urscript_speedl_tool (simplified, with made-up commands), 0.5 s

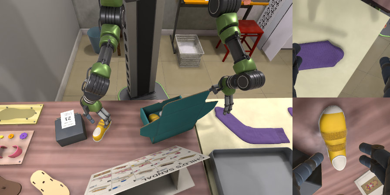R -195 716 395, 16 96 -23, 93 -23 -28, 59, tips 0 -39 146, 12 38 147, -12 38 146. L 399 694 522, 0 100 0, -38 0 93, 126, tips 0 75 145, 12 -74 147, -12 -74 147. Base. Camera 795, 3 79 61, 100 -4 0

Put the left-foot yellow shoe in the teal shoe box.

right: speedl(in_tool([0.008, -0.017, 0.075, 0.00, 0.00, 0.02]), a=5)
right: rq_move(135)
right: set_thumb([0.000, 0.000, 0.000])
right: set_index([0.000, 0.000, 0.000])
right: set_middle([0.000, 0.000, 0.000])
left: speedl(in_tool([0.000, 0.000, 0.000, 0.00, 0.00, 0.00]), a=5)
left: rq_move(0)
left: set_thumb([0.000, 0.000, 0.000])
left: set_index([0.000, 0.000, 0.000])
left: set_middle([0.000, 0.000, 0.000])
set_base([0.000, 0.000, 0.000])
